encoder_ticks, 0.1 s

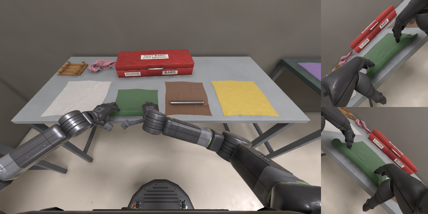R joints 46 11 -70 108 3 -88 63, 441 68 878, 20 5 -98, 96 21 21, 96, tips 15 -12 123, 21 97 127, 4 106 125, -12 107 121, -28 103 103. L joints 17 59 -32 127 27 -58 43, 433 242 881, 21 -5 -98, -96 20 -21, 96, tips 15 12 123, 21 -99 126, 4 -106 125, -13 -107 122, -28 -105 102. Torso joints 309. Base. Head 0 49. Camera 83 2 1396, 64 0 -77, 0 -100 0
2574,2169,1247,3279,2085,1048,2763,96,15,-12,123,21,97,127,4,106,125,-12,107,121,-28,103,103,2240,2717,1685,3495,2351,1383,2536,96,15,12,123,21,-99,126,4,-106,125,-13,-107,122,-28,-105,102,309,0,0,2048,2048,2601

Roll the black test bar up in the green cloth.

2579,2162,1253,3263,2097,1043,2757,96,15,-12,124,21,97,126,4,106,125,-13,108,121,-28,105,102,2256,2707,1675,3479,2366,1371,2522,96,15,12,124,21,-94,127,4,-106,125,-13,-107,122,-28,-105,102,309,0,0,2048,2048,2601
